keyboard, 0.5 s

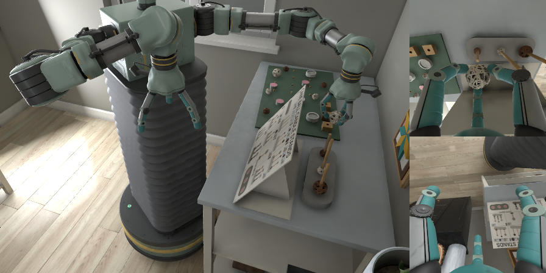R -96 486 659, 0 100 0, 82 0 58, 142, tips 0 -82 147, 71 41 147, -71 41 147. L 455 639 860, 0 100 0, 16 0 -99, 42, tips 0 29 146, 24 -14 146, -26 -15 146. Base. Camera 857, 0 65 76, 100 0 0

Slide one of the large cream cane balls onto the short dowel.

L> f22 w2 x15
